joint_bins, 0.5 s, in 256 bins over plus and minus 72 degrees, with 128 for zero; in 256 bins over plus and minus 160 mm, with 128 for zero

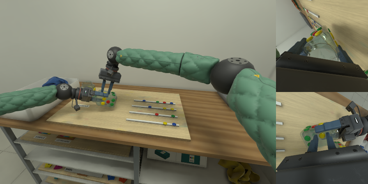R joints 102 -7 -92 71 -62 78 -140, 696 407 948, -21 28 -94, -55 76 35, 27. L joints 103 88 -108 117 144 -29 -18, 698 426 900, 55 -76 -34, 43 61 -66, 100. Torso joints 475. Camera 148 37 1264, 85 27 -45, 31 -95 0

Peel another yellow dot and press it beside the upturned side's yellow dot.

132 138 125 136 126 132 137 72 128 128 128 128 128 128 128 208 128
